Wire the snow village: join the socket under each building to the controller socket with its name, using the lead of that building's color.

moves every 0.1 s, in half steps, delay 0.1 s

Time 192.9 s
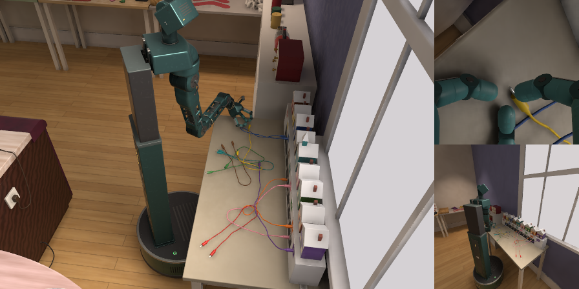C542 R556821655570569482512464407020t500481637i516509636m484509636e482780594

R486504440500490500500
R481504436500490500500
R477504436497490499500m498501501
R473504437497490499500t500501499
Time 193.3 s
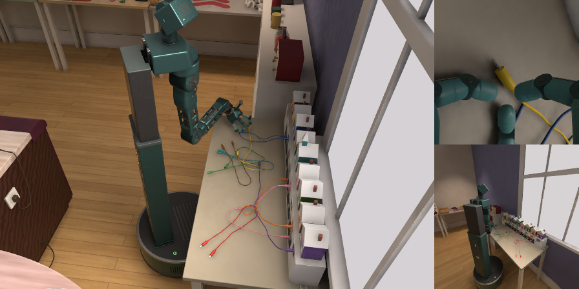C542 R552821643570570487517465408019t500481637i516509636m485508635e477782584

R471502443497490499500m497502502
R478502460497490499500
R487496479499492498500
R496484509500492500500m497502502
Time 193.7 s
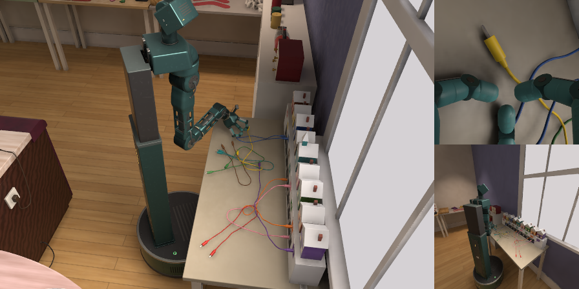C542 R548821634571570491523464409020t500482636i516509636m485509636e469782574

R498468532501494502500
R505452538510504515500t500500501m501500500
R511448526520518530500m501499499
R519450515531528545500
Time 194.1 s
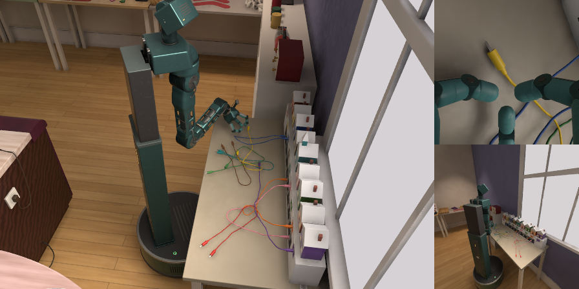C542 R548813639563577494524473407021t500482637i516509636m483510637e474783579

R522458509539532550500
R524468504545532549500
R523478502548530547500
R523488497554526545500
